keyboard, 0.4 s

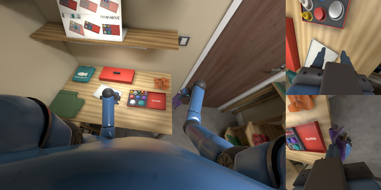R 328 761 414, -34 94 5, 93 35 -13, 3. L -226 765 392, 3 97 26, -13 26 -96, 51. Base. Camera 866, 0 86 51, 100 0 0

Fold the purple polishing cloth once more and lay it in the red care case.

R> d1 f35 x3
